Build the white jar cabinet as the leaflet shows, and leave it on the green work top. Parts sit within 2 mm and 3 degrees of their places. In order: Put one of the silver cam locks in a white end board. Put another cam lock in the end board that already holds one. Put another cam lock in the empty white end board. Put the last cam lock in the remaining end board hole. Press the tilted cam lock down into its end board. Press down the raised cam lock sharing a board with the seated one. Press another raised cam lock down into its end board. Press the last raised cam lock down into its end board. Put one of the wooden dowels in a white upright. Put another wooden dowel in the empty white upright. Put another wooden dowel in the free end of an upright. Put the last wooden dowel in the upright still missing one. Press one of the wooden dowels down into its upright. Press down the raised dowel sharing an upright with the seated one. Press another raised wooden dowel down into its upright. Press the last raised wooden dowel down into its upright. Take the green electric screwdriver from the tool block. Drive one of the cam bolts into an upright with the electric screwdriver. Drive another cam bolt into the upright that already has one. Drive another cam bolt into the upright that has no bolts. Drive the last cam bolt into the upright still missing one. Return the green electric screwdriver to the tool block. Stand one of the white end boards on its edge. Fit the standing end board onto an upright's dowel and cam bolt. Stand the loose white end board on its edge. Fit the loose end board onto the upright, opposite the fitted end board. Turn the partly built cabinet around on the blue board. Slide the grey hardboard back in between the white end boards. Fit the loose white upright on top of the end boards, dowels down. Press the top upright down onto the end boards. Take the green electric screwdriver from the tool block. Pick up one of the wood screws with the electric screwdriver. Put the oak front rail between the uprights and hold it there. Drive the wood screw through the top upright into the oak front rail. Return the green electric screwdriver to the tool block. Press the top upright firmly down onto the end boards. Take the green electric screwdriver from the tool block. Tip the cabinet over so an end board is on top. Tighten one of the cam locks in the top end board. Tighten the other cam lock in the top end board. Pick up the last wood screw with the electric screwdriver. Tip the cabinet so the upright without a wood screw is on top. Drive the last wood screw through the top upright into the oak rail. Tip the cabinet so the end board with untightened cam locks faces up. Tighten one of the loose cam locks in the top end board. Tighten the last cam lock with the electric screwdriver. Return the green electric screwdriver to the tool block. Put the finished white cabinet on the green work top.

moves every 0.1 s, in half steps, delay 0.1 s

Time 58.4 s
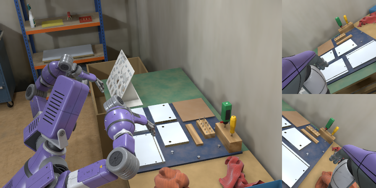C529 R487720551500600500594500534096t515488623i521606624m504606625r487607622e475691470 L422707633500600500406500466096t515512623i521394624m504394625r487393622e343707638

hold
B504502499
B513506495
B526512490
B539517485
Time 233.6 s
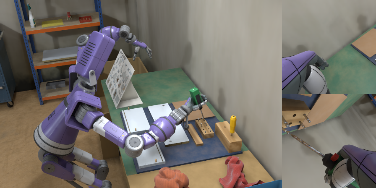C529 R580736644596476515489515598000t516543620i520557620m503547621r488551618e478751569 L490715765500600500402500480096t515512623i521394624m504394625r487393622e394685770

R502502501497500503500
R505504504495502503500
R506506502
R504508501t501533481i500486496m501493497r501496498
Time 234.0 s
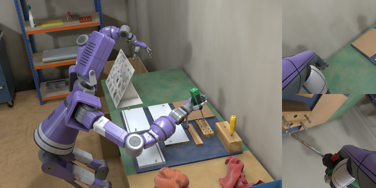C529 R580736645596477515489517598000t516543620i520557620m503547621r488551618e478750569 L490715765500600500402500480096t515512623i521394624m504394625r487393622e394685770

R504510498
R504510498
Rt501533480i499485494m502492496r500498499
hold
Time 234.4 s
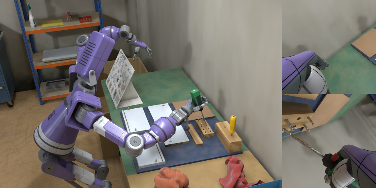C529 R581739645596478514490518598000t515543620i521558621m503547621r488551617e479750569 L490715765500600500402500480096t515512623i521394624m504394625r487393622e394685770

hold
Rm499495498
R500492500
R500486500
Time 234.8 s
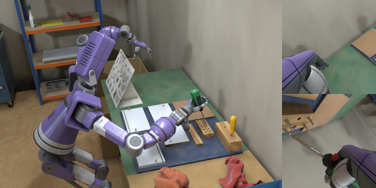C529 R581739645596478514490518598000t515543620i520557620m505548622r488551617e479751570 L490715765500600500402500480096t515512623i521394624m504394625r487393622e394685770

R507488498502500507500m501492497
R515496494504500514500e507500511
R522500492506500518500
R525500492506500521500
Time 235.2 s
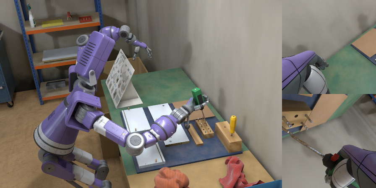C529 R583737644597483514489515598000t515543620i519557620m505549622r488551617e479750570 L490716765500600500402500480096t515512623i521394624m504394625r487393622e394685770

R528496492506500521500
R528498492506500521500
R526498490506500521500
R526496490506500518500
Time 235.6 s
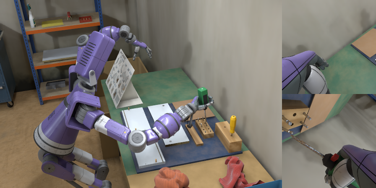C529 R589738643599496514487509599000t515543620i519557620m506549622r488551617e482748574 L490715765500600500402500480096t515512623i521394624m504394625r487393622e394685770

R522492492504500517500
R518490494504500514500
R508480496
R503476500
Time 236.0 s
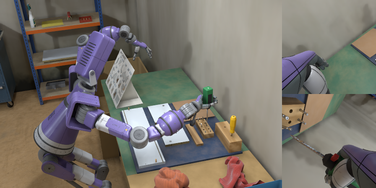C529 R593737641599506514486504599000t515543620i519557620m506549622r488551617e485745578 L490715765500600500402500480096t515512623i521394624m504394625r487393622e394685770

R498480499
hold
Rt502532481i501487496m499491495
hold
